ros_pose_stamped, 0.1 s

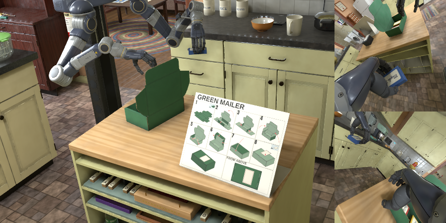R 438 -155 147, 33 23 -91, 75 53 41, 58, tips 15 10 124, 21 83 126, 4 83 125, -13 84 121, -27 86 109. L 478 199 140, 0 0 -100, -58 82 0, 45, tips 16 -16 125, 21 -76 126, 4 -76 125, -12 -76 122, -28 -72 109. Base. Camera 1764 -1521 885, -59 66 -46, 77 63 -9
right_pose: {position: {x: 0.4377, y: -0.1550, z: 0.1473}, orientation: {x: 0.449, y: 0.869, z: 0.185, w: 0.095}}
right_gripper: {position: 0.0581}
right_thumb: {thumb_x: 0.0148, thumb_y: 0.0102, thumb_z: 0.1244}
right_index: {index_x: 0.0209, index_y: 0.0832, index_z: 0.1256}
right_middle: {middle_x: 0.0041, middle_y: 0.0834, middle_z: 0.1253}
right_ring: {ring_x: -0.0125, ring_y: 0.0836, ring_z: 0.1213}
right_little: {little_x: -0.0272, little_y: 0.0862, little_z: 0.1095}
left_pose: {position: {x: 0.4782, y: 0.1990, z: 0.1397}, orientation: {x: -0.303, y: 0.953, z: 0.000, w: 0.000}}
left_gripper: {position: 0.0450}
left_thumb: {thumb_x: 0.0158, thumb_y: -0.0158, thumb_z: 0.1246}
left_index: {index_x: 0.0209, index_y: -0.0759, index_z: 0.1255}
left_middle: {middle_x: 0.0040, middle_y: -0.0758, middle_z: 0.1254}
left_ring: {ring_x: -0.0119, ring_y: -0.0758, ring_z: 0.1218}
left_little: {little_x: -0.0280, little_y: -0.0723, little_z: 0.1090}
base: {forward: 0.0000, left: 0.0000, turn_left: 0.000}

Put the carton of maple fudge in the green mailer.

right_pose: {position: {x: 0.4392, y: -0.1492, z: 0.1475}, orientation: {x: 0.449, y: 0.870, z: 0.181, w: 0.096}}
right_gripper: {position: 0.0583}
right_thumb: {thumb_x: 0.0149, thumb_y: 0.0103, thumb_z: 0.1244}
right_index: {index_x: 0.0209, index_y: 0.0838, index_z: 0.1255}
right_middle: {middle_x: 0.0041, middle_y: 0.0836, middle_z: 0.1253}
right_ring: {ring_x: -0.0125, ring_y: 0.0837, ring_z: 0.1213}
left_pose: {position: {x: 0.4797, y: 0.2046, z: 0.1380}, orientation: {x: -0.303, y: 0.953, z: -0.003, w: -0.002}}
left_gripper: {position: 0.0302}
left_thumb: {thumb_x: 0.0162, thumb_y: -0.0338, thumb_z: 0.1216}
left_index: {index_x: 0.0206, index_y: -0.0662, index_z: 0.1244}
left_middle: {middle_x: 0.0046, middle_y: -0.0702, middle_z: 0.1240}
left_ring: {ring_x: -0.0124, ring_y: -0.0729, ring_z: 0.1211}
left_little: {little_x: -0.0280, little_y: -0.0721, little_z: 0.1090}
base: {forward: 0.0045, left: -0.0131, turn_left: -0.008}
